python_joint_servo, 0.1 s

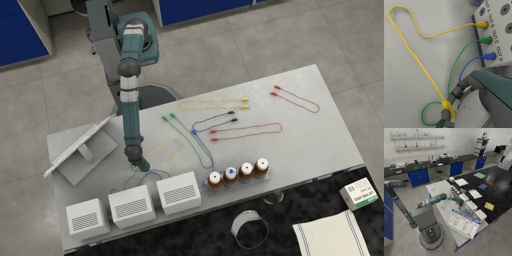R joints 103 62 65 50 -54, -92 -583 51, -41 41 -82, 52 -63 -58, 2, tips 18 34 106, 19 58 107, 6 45 63. Torso joints 661. Base. Camera 65 -1298 1943, 7 40 -91, 97 -24 -3
arm.servo_j([1.795, 1.079, 1.141, 0.866, -0.951])
arm.gripper.move(0.002)
arm.move_thumb(0.018, 0.034, 0.106)
arm.move_index(0.019, 0.058, 0.107)
arm.move_middle(0.006, 0.045, 0.063)
torso.move(0.661)
base.move(0.000, 0.000, 0.000)

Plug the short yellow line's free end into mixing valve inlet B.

arm.servo_j([1.797, 1.069, 1.172, 0.766, -1.215])
arm.gripper.move(0.000)
arm.move_thumb(0.020, 0.054, 0.093)
arm.move_index(0.022, 0.041, 0.096)
arm.move_middle(0.006, 0.045, 0.062)
base.move(0.000, 0.000, -0.001)
